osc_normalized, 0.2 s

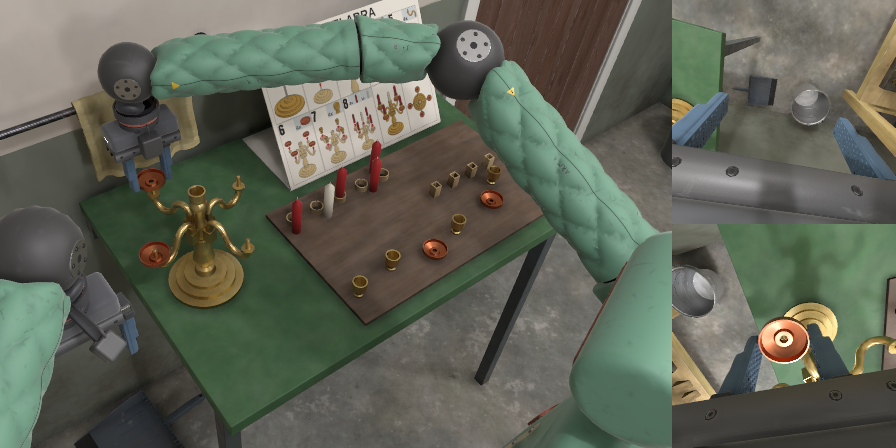R 840 216 200, -3 -1 -100, -5 -100 1, 48. L 499 470 301, 0 0 -100, 0 100 0, 110. Base. Camera 21 532 1019, 50 -46 -74, -62 -79 7

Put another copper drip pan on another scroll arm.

[-0.004, 0.000, -0.028, 0.000, 0.000, 0.000, 0.19, 0.000, 0.000, 0.000, 0.000, 0.000, 0.000, -1.00, 0.000, 0.000, 0.000]
